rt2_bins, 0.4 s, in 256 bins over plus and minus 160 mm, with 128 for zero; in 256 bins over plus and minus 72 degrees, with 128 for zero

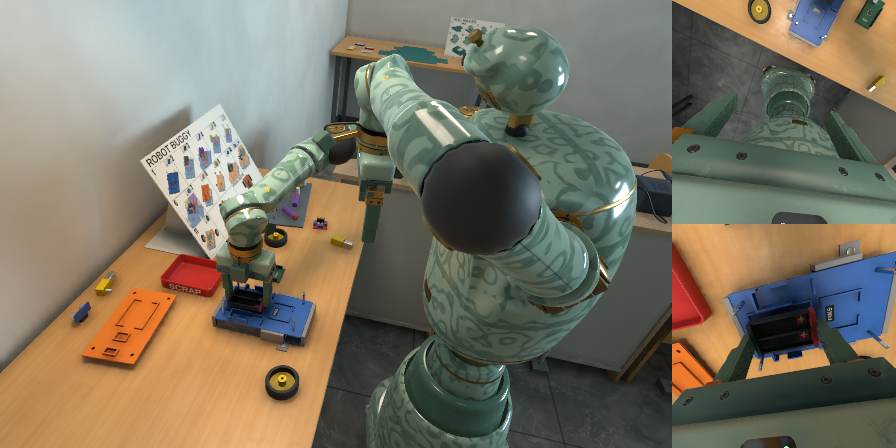R 553 35 67, -1 2 -100, -98 20 1, 76. L 333 103 350, 0 0 -100, 0 -100 0, 110. Base. Camera 413 679 728, -4 -82 -57, -100 -1 9

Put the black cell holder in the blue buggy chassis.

0 128 128 123 137 130 128 103 128 128 128 128 128 128 0 128 128 128
